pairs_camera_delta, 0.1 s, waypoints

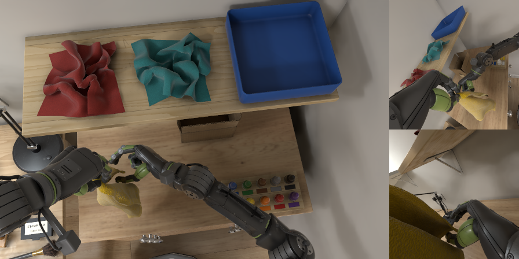R -200 105 884, -88 38 29, -30 -91 29, 34, tips 15 23 124, 24 71 125, 7 71 125, -10 40 66, -22 39 60. L -198 104 687, 0 32 95, -61 75 -26, 0, tips 19 -44 122, 24 -58 125, 7 -53 124, -11 -43 56, -22 -42 51. Base. Camera 1044, 1 -32 -95

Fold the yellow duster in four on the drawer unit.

R: position x=+0 y=+0 z=+0 thumb thumb_x=+0 thumb_y=+1 thumb_z=+0 index index_x=+0 index_y=+0 index_z=+0 middle middle_x=+0 middle_y=+0 middle_z=+0 ring ring_x=+0 ring_y=-1 ring_z=+0 little little_x=+0 little_y=+0 little_z=-1 | L: position x=+1 y=+0 z=+0 rotation rx=+0.0 ry=-0.2 rz=-0.4 thumb thumb_x=-1 thumb_y=-21 thumb_z=-10 index index_x=-3 index_y=+15 index_z=-6 middle middle_x=-2 middle_y=+10 middle_z=-6 ring ring_x=+0 ring_y=+0 ring_z=+0 little little_x=+1 little_y=+0 little_z=+1 | base forward=-1 left=+0 turn_left=+0.0
